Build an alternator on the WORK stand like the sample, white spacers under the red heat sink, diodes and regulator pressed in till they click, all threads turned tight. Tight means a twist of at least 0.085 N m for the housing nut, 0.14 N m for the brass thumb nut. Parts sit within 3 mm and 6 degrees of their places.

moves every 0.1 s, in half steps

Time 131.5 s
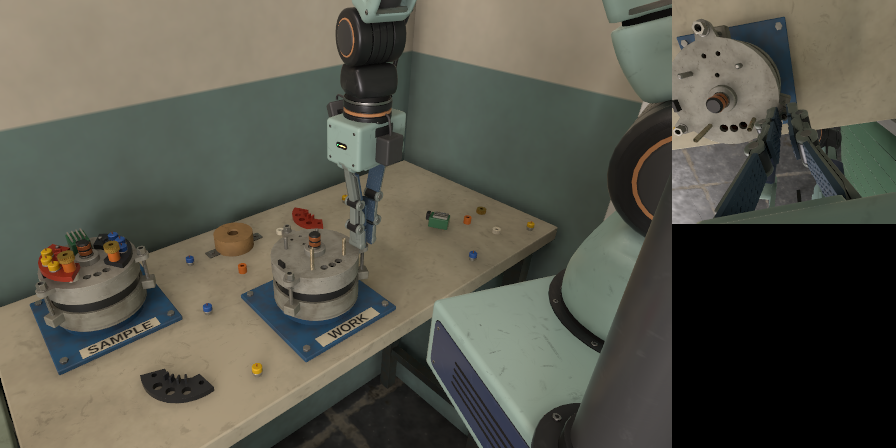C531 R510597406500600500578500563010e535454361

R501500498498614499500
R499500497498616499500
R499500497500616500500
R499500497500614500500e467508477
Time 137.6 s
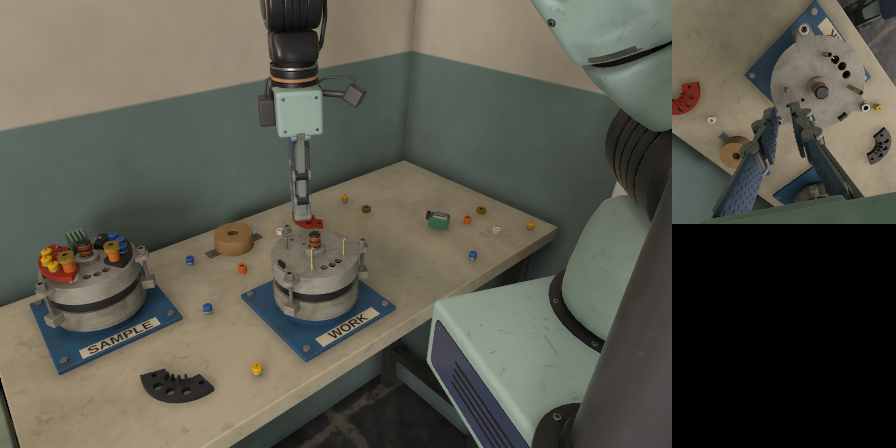C531 R485589414502600500526499403019e510465348

R459526512501446503500e482520522
R476536509501470503500
R491534504
R497526501500498500500
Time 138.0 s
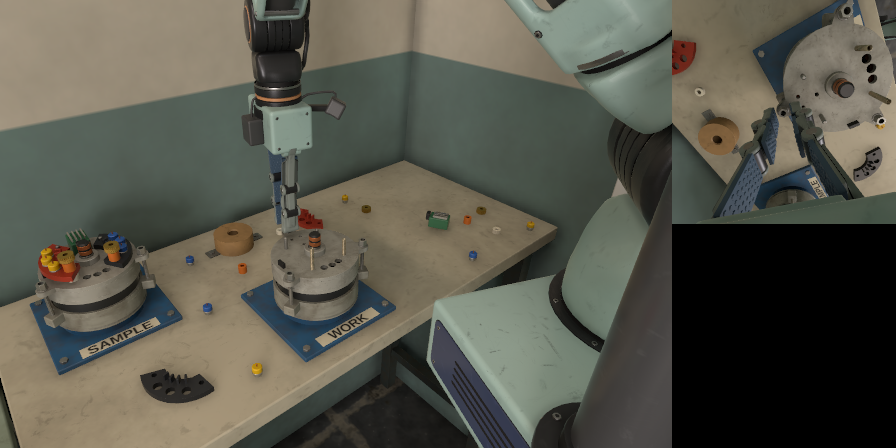C531 R481596415501600500545499411019e506470352

R500514500
hold
hold
hold
hold
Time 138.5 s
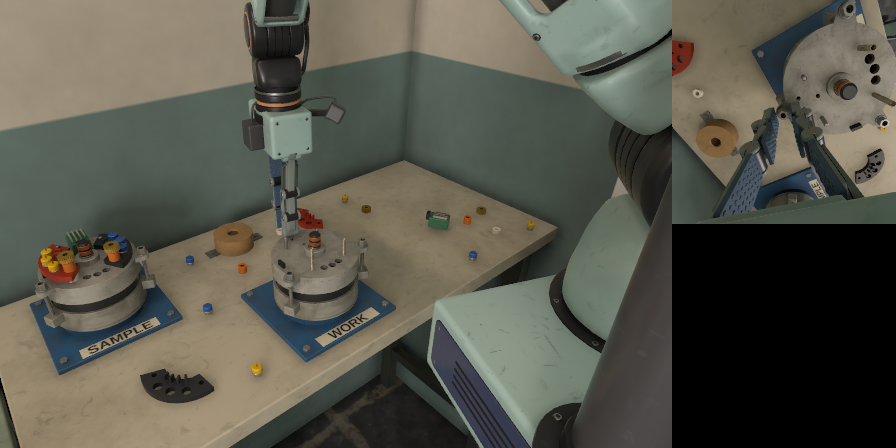C531 R481597415501600500544499410019e506471352

R500500500500500500481
hold
hold
hold
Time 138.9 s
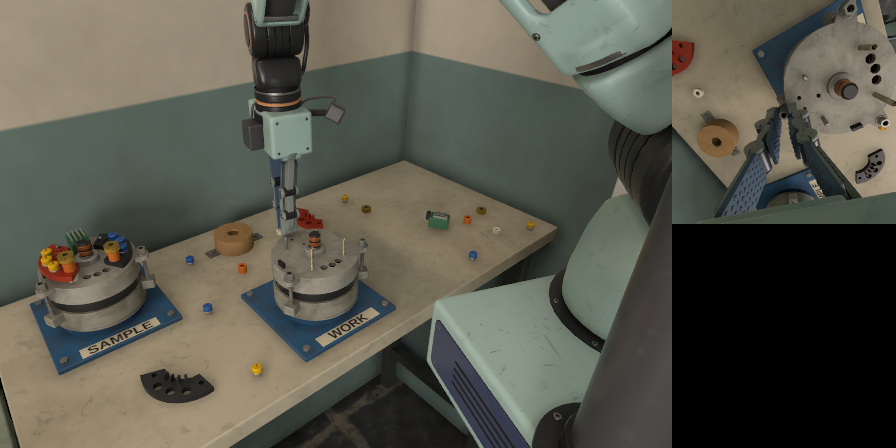C531 R481597416501600500544499410011e506470352

hold
hold
R501500498500508500500
R501500498500544500500
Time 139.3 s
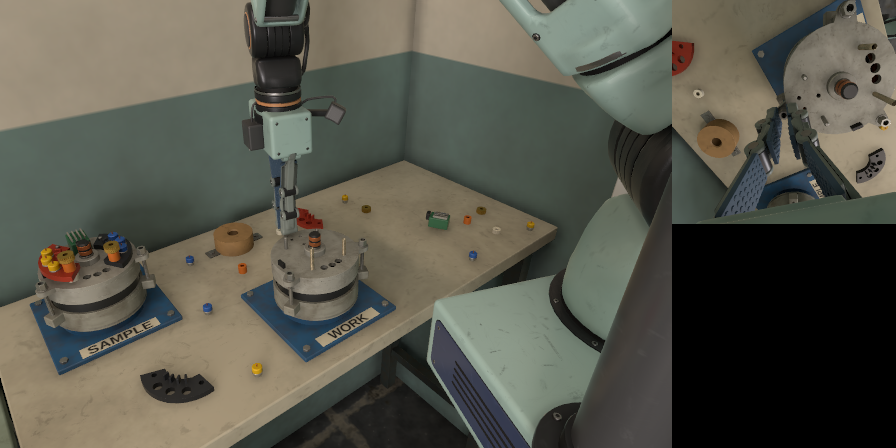C531 R481597416501600500542499409010e506471352

R501500498500586500500
R501500498500606500500
R501500498500602500500
R501500498500566500500
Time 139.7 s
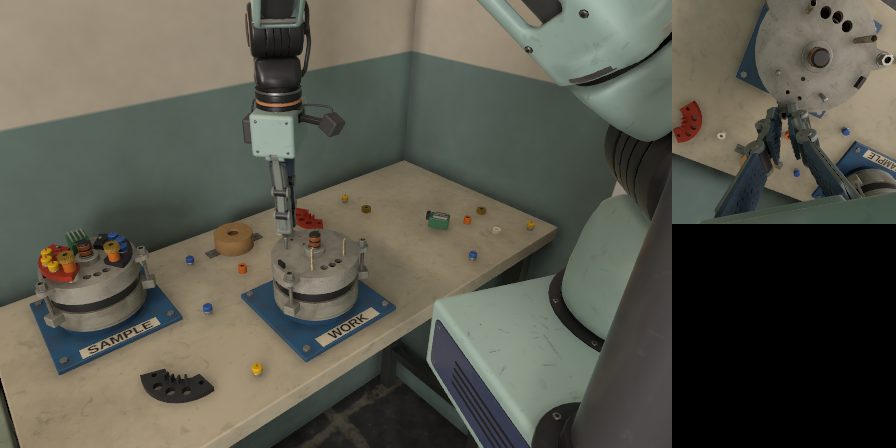C531 R481597416501600500476500403010e501474348

R501500498500526500500
hold
hold
R501500498500540500500
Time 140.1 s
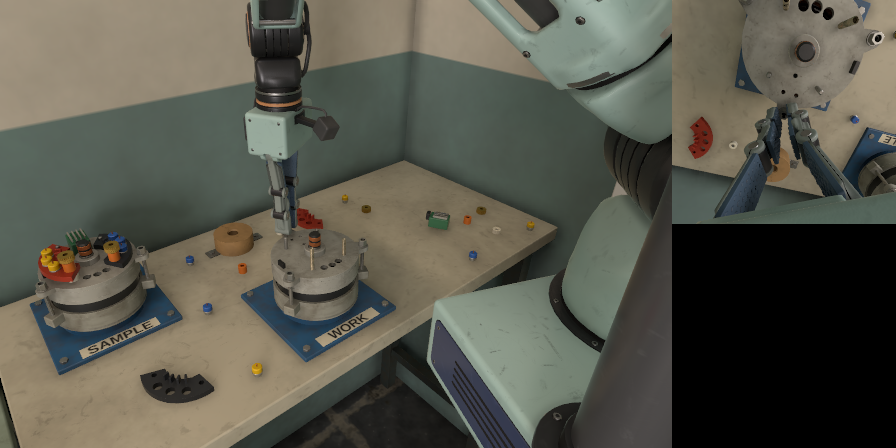C531 R481597416500600500465500406010e500475347

R501500498500572500500e478522479
R499500497500556500500
hold
hold
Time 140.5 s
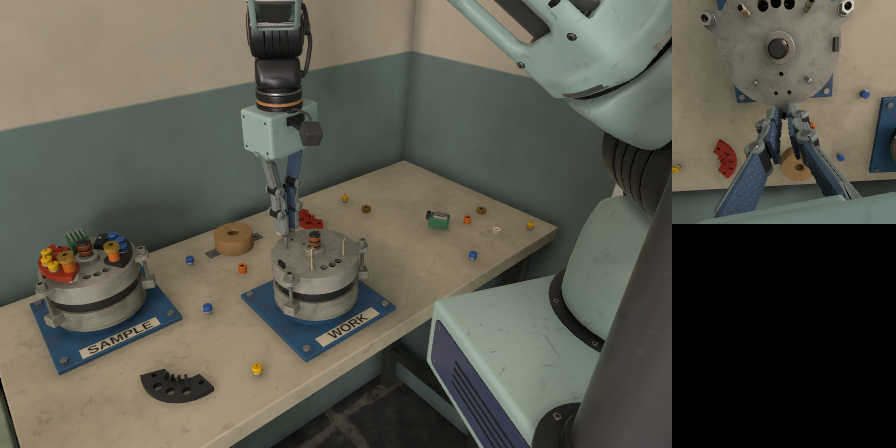C531 R481597416500600500435500424010e497477344

hold
R499500497498542499500
R499500497498574499500
R499500497500556500500
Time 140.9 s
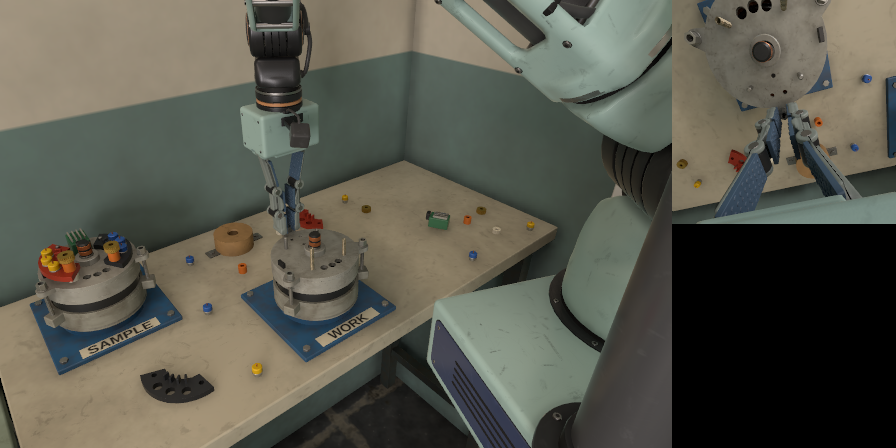C531 R481597416501600500417500444010e496479343

R499500497500522500500
hold
hold
R499500497500502500510
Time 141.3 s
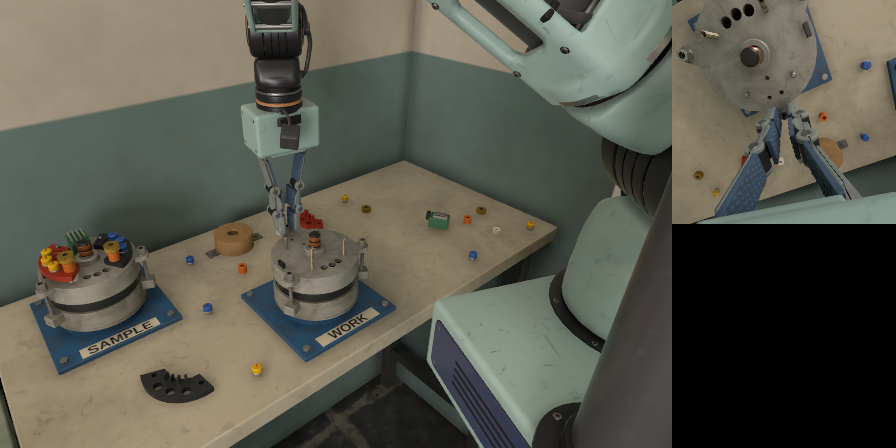C531 R481597416501600500413501451010e495480342

R499500497500502500508
hold
hold
R501500503500484500500
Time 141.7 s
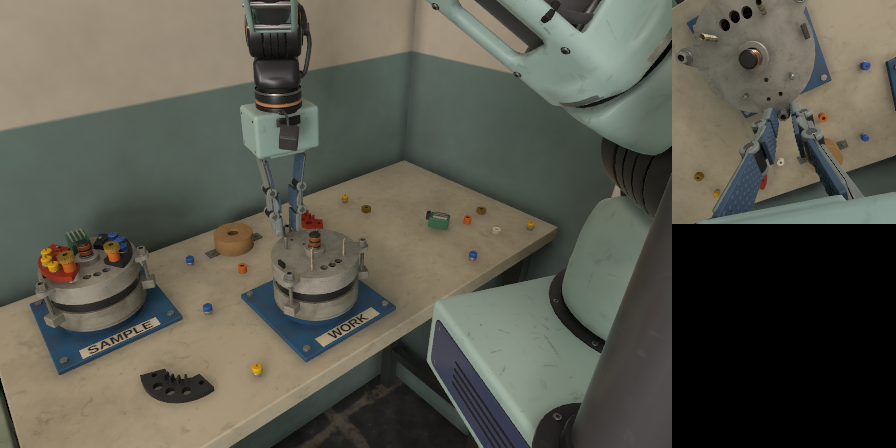C531 R481597415501600500412501452019e495480342

R500500500500452500500
R500500500500424500500
R500500500500408500500
R500500500500402500500e522480521
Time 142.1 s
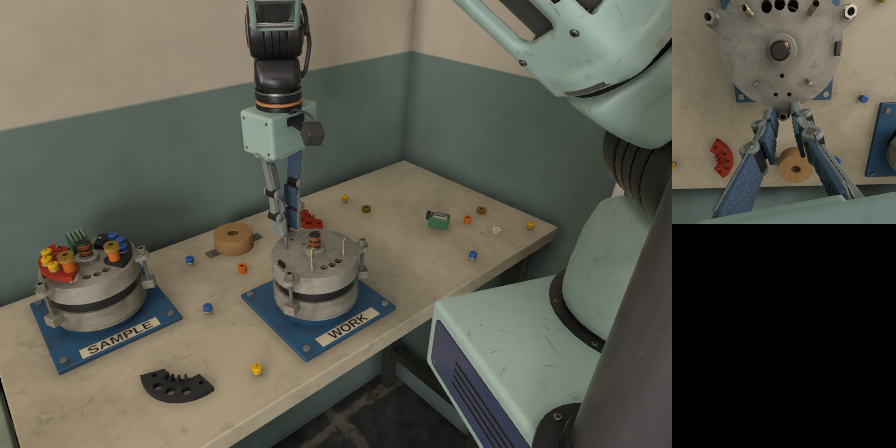C531 R481597416501600500446500416019e499476345

R500500500500398500500
R500498500500400500500
R500498500498402499500
R500500500500402500500
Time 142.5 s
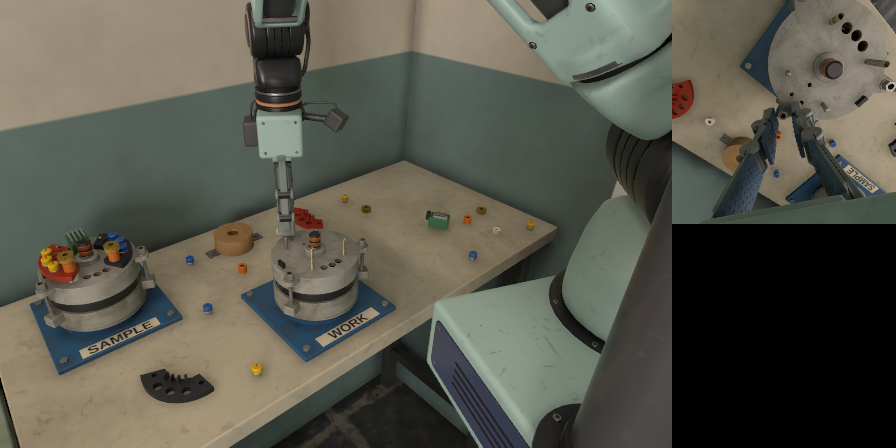C531 R481597415501600500518500402019e504472350

R500500500500400500500
R500500500500404500500
R500500500500412500500e518490521
R500500500500436500482
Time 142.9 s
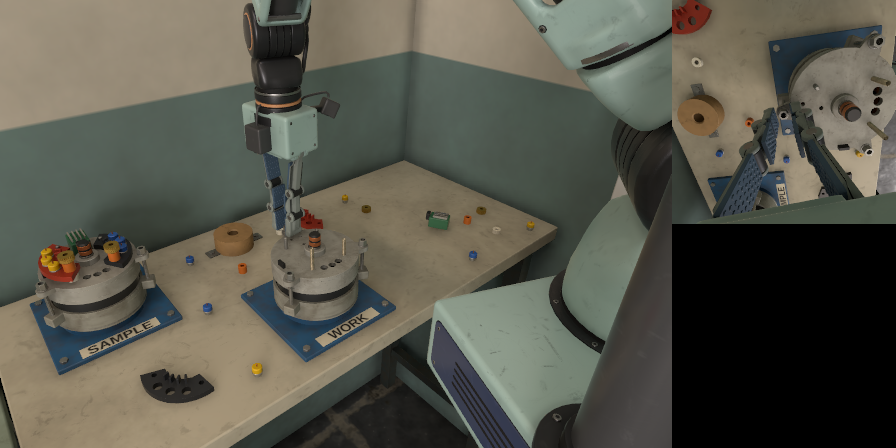C531 R481597415501600500578499437019e509468355

R500500500500472500500
hold
hold
hold
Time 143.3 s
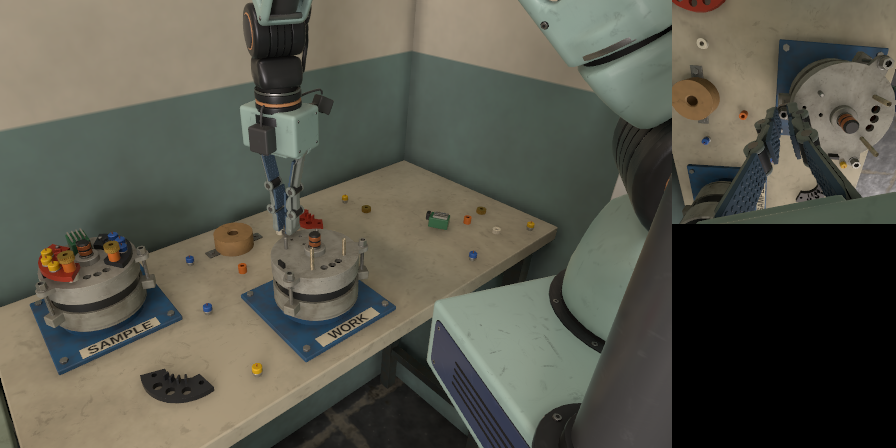C531 R481597415501600500585499447011e510468356

hold
R500500500500522500500
R500500500500560500500
R500500500500566500500
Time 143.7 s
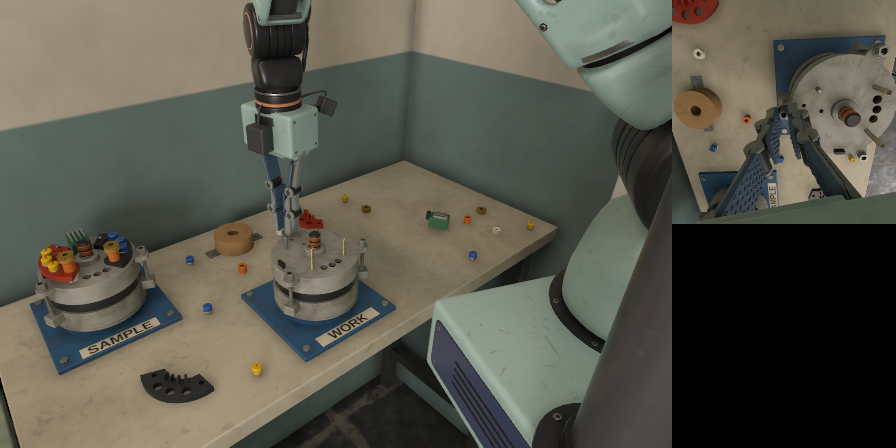C531 R481597415501600500573499432012e509469355

R500500500500538500500
hold
hold
R502500501500500500510
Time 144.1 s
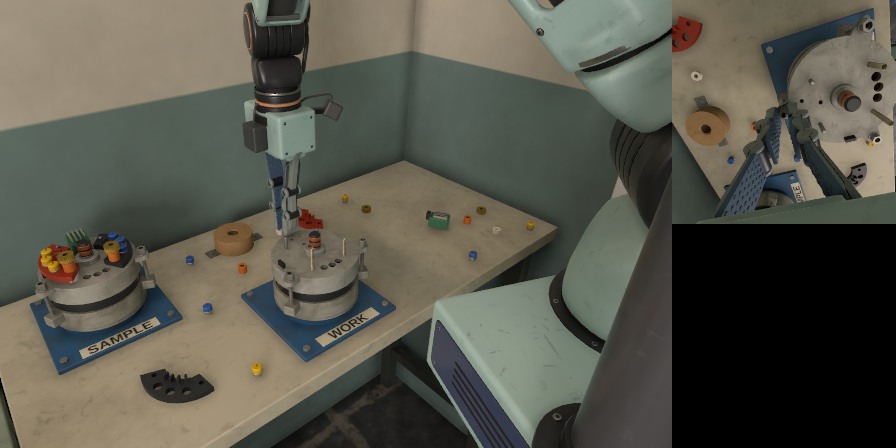C531 R481597415501600500561500421012e508469354

R502500501500500500506
R500500500
hold
hold
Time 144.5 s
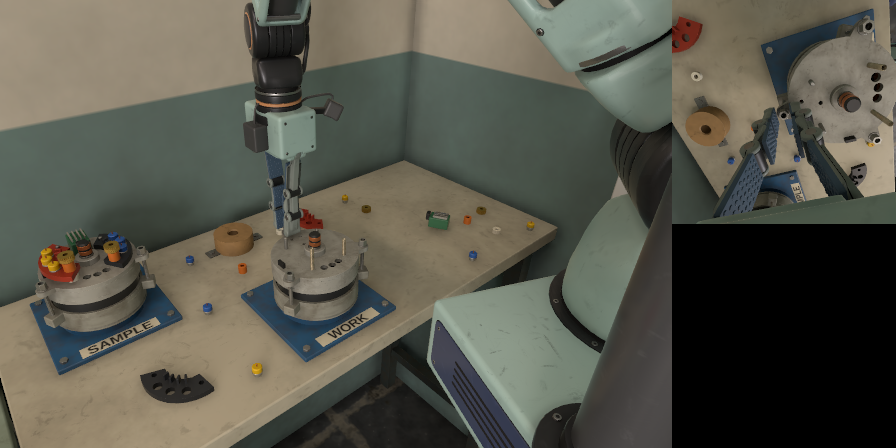C531 R481597415501600500561500421018e508469354

hold
R500486500
R500474504500498500500
R494472532500490500500
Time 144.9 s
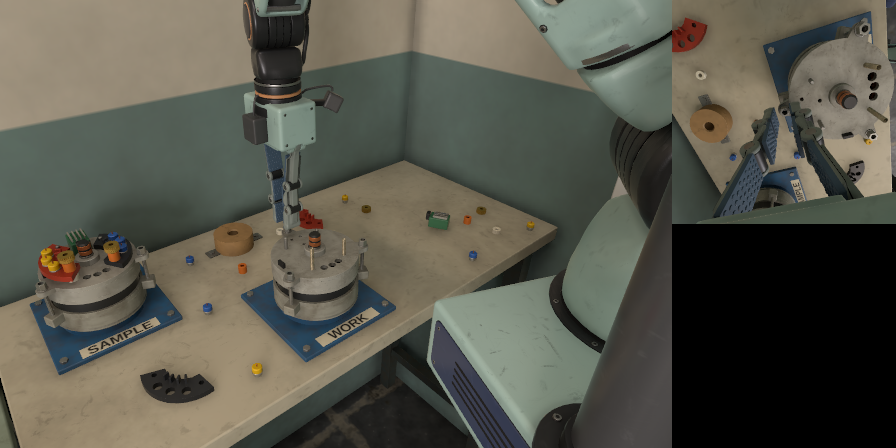C531 R481593416501600500562500422018e509468353

R489484564498482499511
R485514585498472499500
R485544592500466500500
R483560591501464503500e477572578
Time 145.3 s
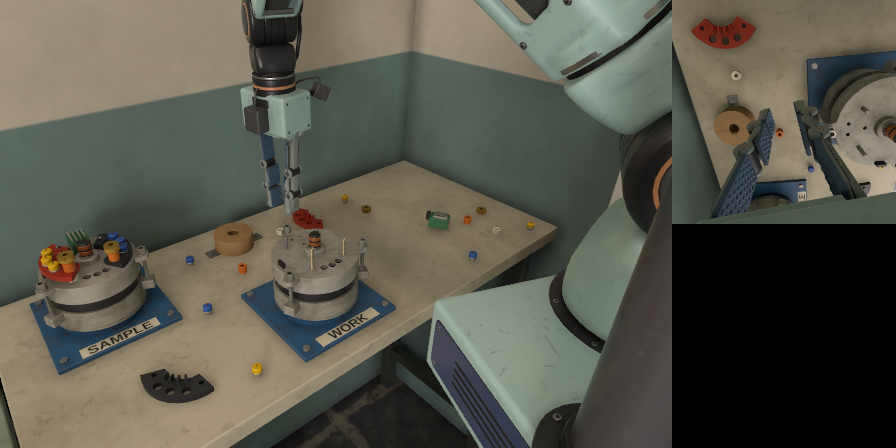C531 R477598435501600499577498437029e506476366

R483566591501464503500e482578578
R484564587502466501500
R486558579502470501500
R488544556502478501500
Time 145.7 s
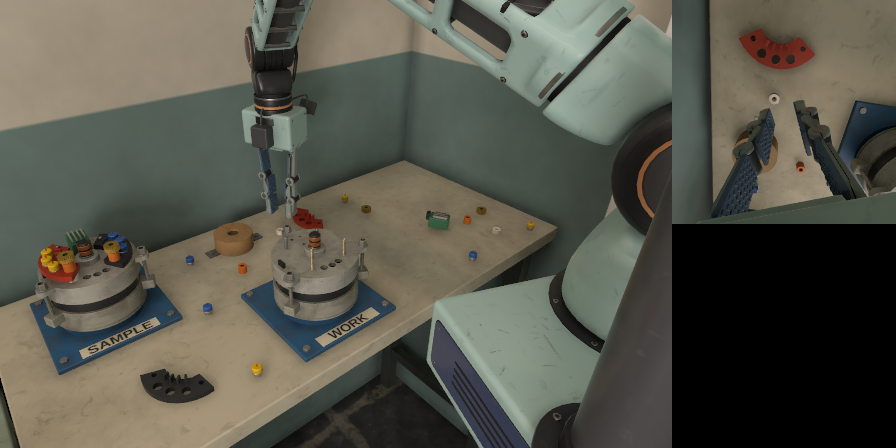C531 R474611452501600499590498456029e503493382

R492528535501486503500
R495512516501492503500
hold
hold
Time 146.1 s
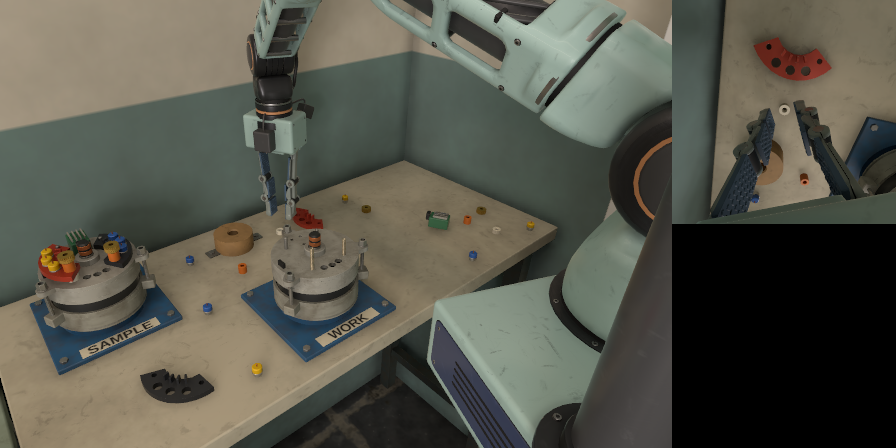C531 R474614455500600498592499461029e504498386

hold
hold
hold
R498508499
R498518496
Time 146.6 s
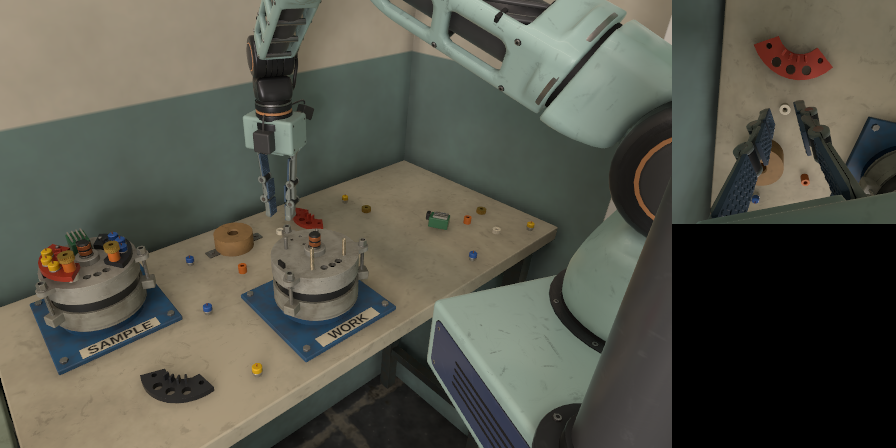C531 R473615455500600499592499461029e504499386

R497532493500502500500
R495540492
R496534495
R499522497
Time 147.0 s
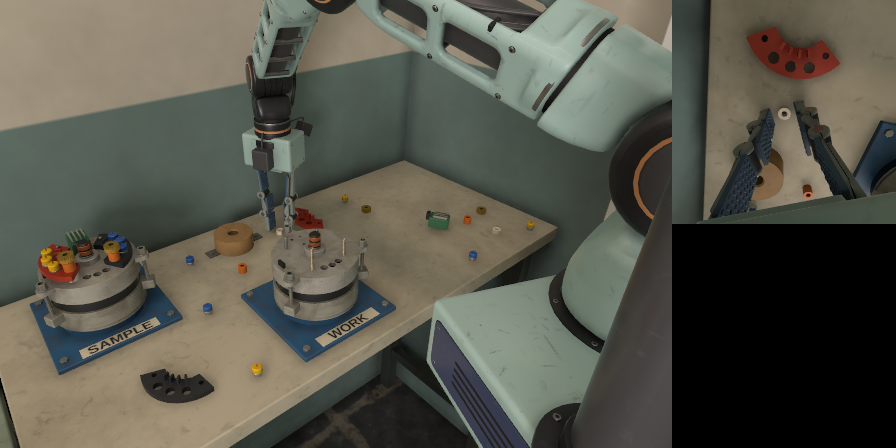C531 R473622453500600499592499460029e502502387

R502510501
hold
R500500500
R500498500500500500471
hold
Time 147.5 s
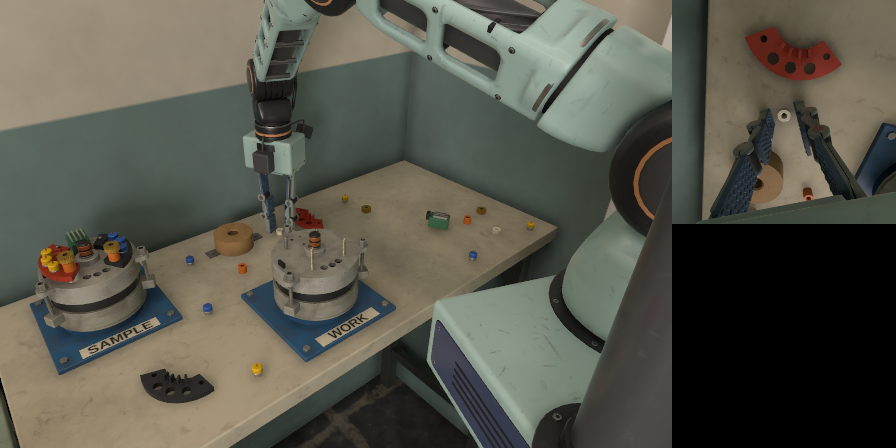C531 R473623453500600499592499460028e502503387

R500500500
hold
hold
hold
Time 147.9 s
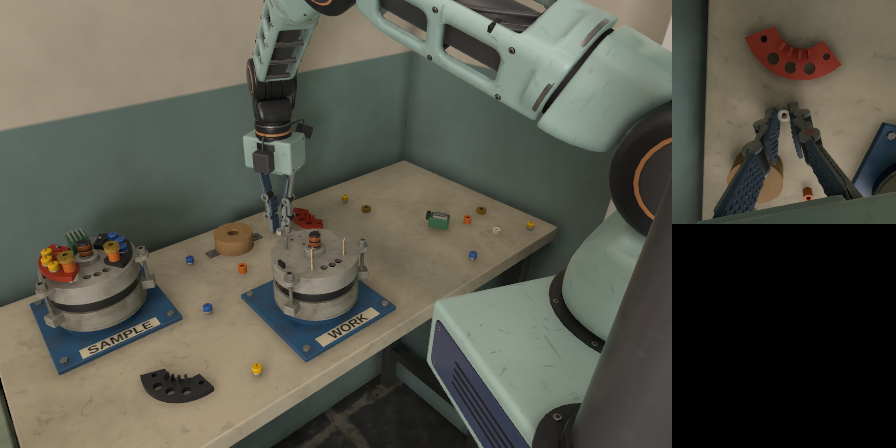C531 R473623454500600499592499460014e502503387

hold
hold
R501484498
R503466492500498500500
